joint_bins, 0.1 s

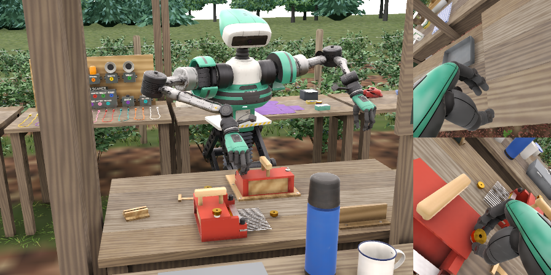R joints 104 65 -116 115 51 -54 69, 511 -244 937, 0 0 -100, 100 -5 0, 18, tips 15 31 124, 24 64 126, 6 63 125, -10 43 56, -22 42 51. L joints 32 103 -35 126 69 -49 46, 431 377 1008, 0 2 -100, -100 -8 0, 32, tips 15 -23 124, 24 -70 126, 6 -70 125, -10 -40 66, -21 -39 59. Torso joints 295. Base. Camera 1880 -911 1505, -90 35 -28, 37 93 -3

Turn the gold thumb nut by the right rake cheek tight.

133 113 126 123 136 100 169 7 128 128 128 128 128 128 128 128 128 128 128 128 128 128 128 129 130 129 128 131 128 127 84 128 128 128 128 128 128 128 128 128 128 128 128 128 128 128 125 128 128 128
